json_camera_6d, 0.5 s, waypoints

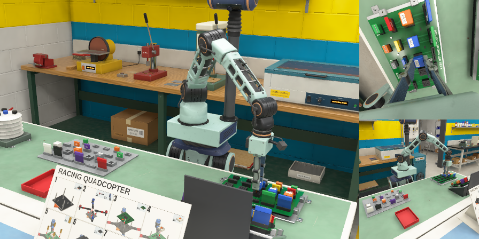R 281 225 1443, -1 95 32, -48 27 -83, 27. Base. Camera 744, 2 -95 -32
{"arm": {"position": [0.281, 0.225, 1.443], "rotation": [0.875, 0.167, -0.454, -0.484, 0.275, -0.831], "gripper": 0.027}, "base": [0.000, 0.000, 0.000]}

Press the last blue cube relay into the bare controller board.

{"arm": {"position": [0.281, 0.246, 1.449], "rotation": [0.875, 0.177, -0.452, -0.484, 0.274, -0.831], "gripper": 0.000}, "base": [0.000, 0.000, 0.000]}
